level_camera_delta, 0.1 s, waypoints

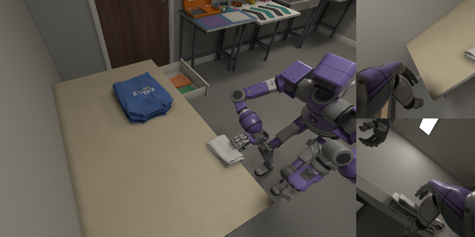R 322 896 625, -84 28 -46, -25 -96 -13, 83, tips 15 -3 124, 21 96 125, 4 96 126, -13 96 122. L 445 764 349, 0 100 -1, 88 0 48, 41, tips 15 -19 124, 21 -74 125, 4 -75 125, -13 -75 122. Base. Camera 1697, 1 73 69, 100 -2 0

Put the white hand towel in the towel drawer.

R491500494502500498499t500501500i500499500m500500500r500500500 L500500501500500501501t500500500i500500500m500501500r500501500 B500500500
